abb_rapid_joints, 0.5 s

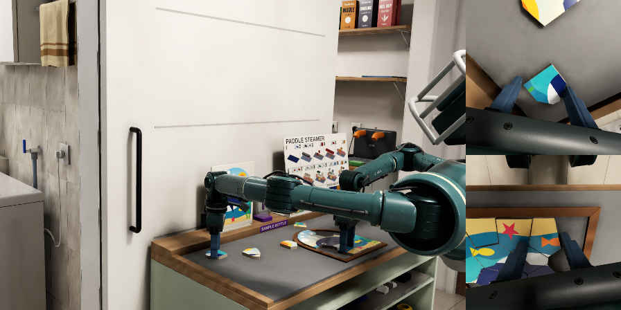R joints 98 24 -102 111 -85 79 -106, 381 -43 32, 0 0 -100, -19 98 0, 53. L joints 93 27 -103 43 -80 84 -123, 627 293 28, 0 0 -100, -67 75 0, 65. Torso joints 299. Base. Camera -336 1215 520, 69 -71 -15, -71 -70 4
T_ROB_R: MoveAbsJ [98.4,23.8,-101.8,110.5,-85.4,79.3,-105.6], vmax, fine, tool0;
T_ROB_R: g_MoveTo 53.3;
T_ROB_L: MoveAbsJ [92.8,27.1,-102.7,43.4,-80.1,84.2,-122.7], vmax, fine, tool0;
T_ROB_L: g_MoveTo 65.1;
Set_torso [299.4];
Set_base [0.0,0.0,0.0];

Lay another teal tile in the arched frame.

T_ROB_R: MoveAbsJ [99.0,24.0,-101.1,110.6,-84.6,80.0,-105.7], vmax, fine, tool0;
T_ROB_R: g_MoveTo 51.7;
T_ROB_L: MoveAbsJ [93.7,27.3,-102.6,43.9,-80.0,85.0,-122.2], vmax, fine, tool0;
T_ROB_L: g_MoveTo 56.9;
Set_base [0.0,-0.2,0.0];
